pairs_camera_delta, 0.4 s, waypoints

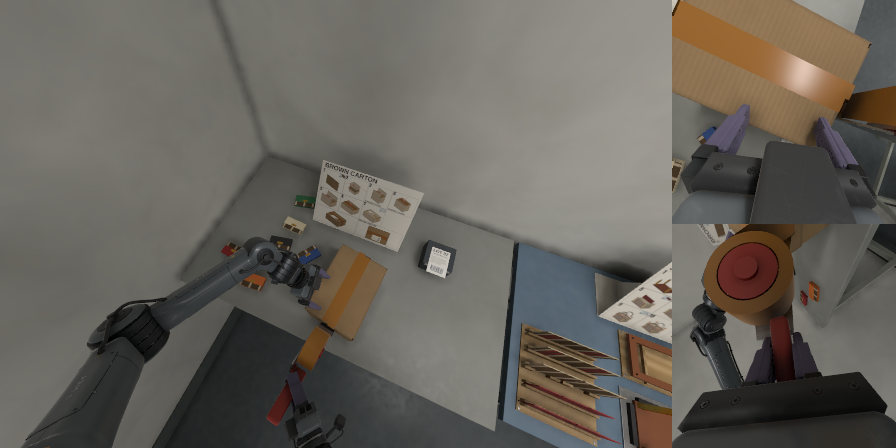R -118 421 655, -44 -64 63, -23 76 61, 26. L -51 224 809, 44 51 74, -27 86 -43, 94. Base. Head 0 63. Camera 1033, 0 -45 -89

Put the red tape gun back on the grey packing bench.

R: position x=+32 y=+13 z=-60 rotation rx=-8.7 ry=-4.9 rz=+1.7 grip=-16 | L: position x=-1 y=+5 z=+4 rotation rx=+0.0 ry=-0.3 rz=+0.1 grip=+1 | base forward=+0 left=+0 turn_left=+0.0
